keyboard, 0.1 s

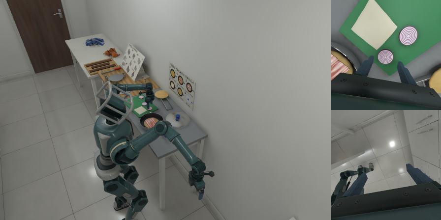R 186 1256 779, 0 100 0, 39 0 -92, 110. L -137 1382 1739, -1 100 0, 33 1 94, 66. Base. Camera 1439, 0 64 77, 100 -1 0

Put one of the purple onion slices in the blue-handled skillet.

L> a1 f7
